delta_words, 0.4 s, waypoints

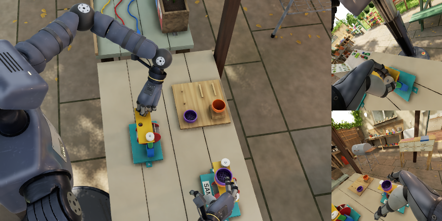R 164 1101 392, -25 64 72, 94 0 33, 96, tips 15 -12 123, 21 106 124, 4 106 125, -13 107 122, -28 104 102. L -49 1230 752, 1 100 -1, 46 0 89, 16, tips 29 -31 123, 22 -65 125, 5 -60 123, -10 -41 57, -22 -41 51. Base. Camera 1403, 2 86 52, 100 -2 0

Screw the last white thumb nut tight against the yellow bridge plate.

R left 1 up 1 tipaway 0 L left 2 up 1 away 1 cw 12 close 16t491469488i498519494m501512495r499498499l500499499 B500500500
